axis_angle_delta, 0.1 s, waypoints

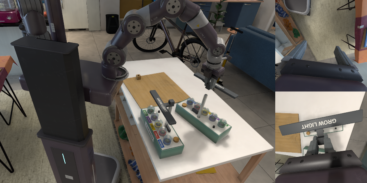R 182 -659 292, 18 -15 -97, -66 -75 0, 22. L 336 461 296, 0 0 -100, 0 100 0, 94. Base. Camera -691 -436 803, 80 14 -58, 21 -97 6

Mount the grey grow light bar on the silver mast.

right position: -0.1 -0.1 -0.6; rotation: -0.88 0.23 -0.41 0.4; gripper: 0.1
left position: 0.1 0.1 -0.1
base: 0.0 0.0 0.0
